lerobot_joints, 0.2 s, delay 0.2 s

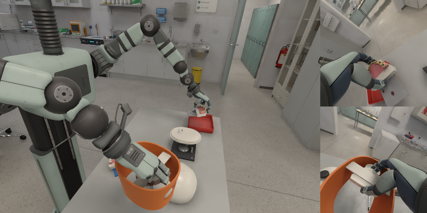R joints 139 41 38 116 32 9 -1, 543 -163 1101, 9 42 -90, 98 -20 0, 54, tips 12 6 105, 20 74 105, 4 72 105, -8 37 47. L joints 133 16 -12 97 6 3 5, 568 393 1002, 0 0 -100, -89 -45 0, 54, tips 13 -6 104, 20 -73 105, 5 -73 105, -8 -36 47. Torso joints 804. Base. Camera 665 -438 1448, -33 82 -47, 92 40 4
{"right_j1.pos": 139.2, "right_j2.pos": 41.1, "right_j3.pos": 37.9, "right_j4.pos": 116.1, "right_j5.pos": 32.3, "right_j6.pos": 9.0, "right_j7.pos": -1.2, "right_grip.pos": 67, "right_thumb_x.pos": 12.2, "right_thumb_y.pos": 6.0, "right_thumb_z.pos": 104.6, "right_index_x.pos": 20.0, "right_index_y.pos": 73.8, "right_index_z.pos": 105.2, "right_middle_x.pos": 4.5, "right_middle_y.pos": 71.5, "right_middle_z.pos": 105.1, "right_ring_x.pos": -8.3, "right_ring_y.pos": 36.6, "right_ring_z.pos": 47.1, "left_j1.pos": 132.9, "left_j2.pos": 16.0, "left_j3.pos": -11.6, "left_j4.pos": 97.0, "left_j5.pos": 6.0, "left_j6.pos": 2.9, "left_j7.pos": 5.0, "left_grip.pos": 67, "left_thumb_x.pos": 12.7, "left_thumb_y.pos": -6.1, "left_thumb_z.pos": 104.5, "left_index_x.pos": 20.4, "left_index_y.pos": -73.2, "left_index_z.pos": 105.2, "left_middle_x.pos": 5.3, "left_middle_y.pos": -72.6, "left_middle_z.pos": 105.0, "left_ring_x.pos": -8.5, "left_ring_y.pos": -35.8, "left_ring_z.pos": 46.8, "t1.pos": 804.3, "forward.pos": 0.0, "left.pos": 0.0, "turn_left.pos": 0.0}

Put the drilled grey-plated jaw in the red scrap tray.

{"right_j1.pos": 139.4, "right_j2.pos": 41.2, "right_j3.pos": 37.9, "right_j4.pos": 116.1, "right_j5.pos": 32.4, "right_j6.pos": 8.8, "right_j7.pos": -1.2, "right_grip.pos": 48, "right_thumb_x.pos": 14.9, "right_thumb_y.pos": 34.2, "right_thumb_z.pos": 100.4, "right_index_x.pos": 18.5, "right_index_y.pos": 59.1, "right_index_z.pos": 104.2, "right_middle_x.pos": 4.8, "right_middle_y.pos": 57.9, "right_middle_z.pos": 102.2, "right_ring_x.pos": -8.2, "right_ring_y.pos": 36.6, "right_ring_z.pos": 47.2, "left_j1.pos": 120.8, "left_j2.pos": 23.6, "left_j3.pos": -13.1, "left_j4.pos": 82.5, "left_j5.pos": 5.5, "left_j6.pos": 1.2, "left_j7.pos": 7.5, "left_grip.pos": 49, "left_thumb_x.pos": 13.4, "left_thumb_y.pos": -28.0, "left_thumb_z.pos": 102.3, "left_index_x.pos": 19.3, "left_index_y.pos": -60.7, "left_index_z.pos": 104.6, "left_middle_x.pos": 5.4, "left_middle_y.pos": -62.2, "left_middle_z.pos": 103.2, "left_ring_x.pos": -8.4, "left_ring_y.pos": -35.3, "left_ring_z.pos": 47.1, "t1.pos": 804.5, "forward.pos": -0.2, "left.pos": 0.0, "turn_left.pos": 0.0}
